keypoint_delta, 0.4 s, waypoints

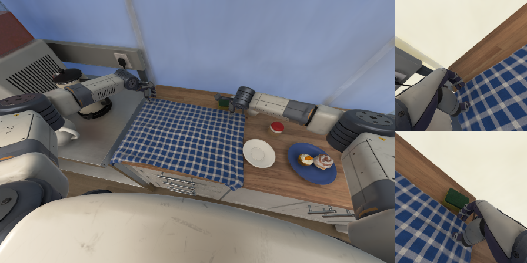R 187 546 503, 1 100 1, 20 -1 98, 37, tips 16 21 125, 24 73 126, 6 73 125, -10 40 66, -21 39 60. L -279 547 616, 0 100 0, -21 0 -98, 38, tips 15 -21 124, 24 -74 125, 6 -73 126, -10 -40 66, -22 -39 59. Base. Camera 589, 0 83 56, 100 0 0

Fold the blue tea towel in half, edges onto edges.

R504487340497500499499501499t500500499i500500500m500500500r500500500l500500500 L442487351502500504500500496t500500500i500501500m500500499r500500500l500500499 B500500500
